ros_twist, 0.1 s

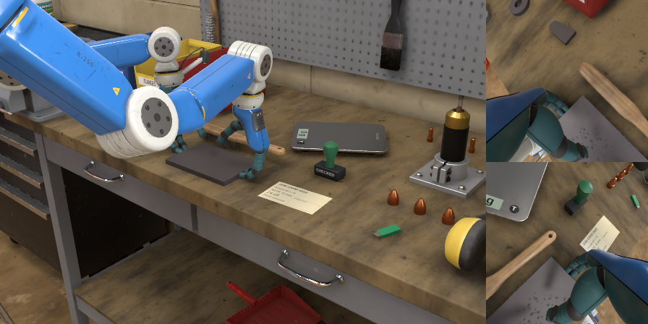R 600 -110 42, -14 66 -74, 12 -73 -67, 73, tips 15 4 124, 21 91 125, 4 92 125. L 581 22 42, 6 -67 -74, 11 -73 67, 71, tips 15 -4 125, 21 -90 125, 4 -91 125. Base. Camera -92 -981 550, 57 70 -43, 76 -64 -3

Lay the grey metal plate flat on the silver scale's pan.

right_twist: {linear: {x: -0.010, y: 0.058, z: 0.003}, angular: {x: 0.00, y: 0.00, z: 0.00}}
right_gripper: {position: 0.070}
right_thumb: {thumb_x: 0.000, thumb_y: 0.000, thumb_z: 0.000}
right_index: {index_x: 0.000, index_y: 0.000, index_z: 0.000}
right_middle: {middle_x: 0.000, middle_y: 0.000, middle_z: 0.000}
left_twist: {linear: {x: 0.009, y: -0.058, z: 0.001}, angular: {x: 0.00, y: 0.00, z: 0.00}}
left_gripper: {position: 0.070}
left_thumb: {thumb_x: 0.000, thumb_y: 0.000, thumb_z: 0.000}
left_index: {index_x: 0.000, index_y: 0.000, index_z: 0.000}
left_middle: {middle_x: 0.000, middle_y: 0.000, middle_z: 0.000}
cmd_vel: {linear: {x: 0.000, y: 0.000}, angular: {z: 0.00}}
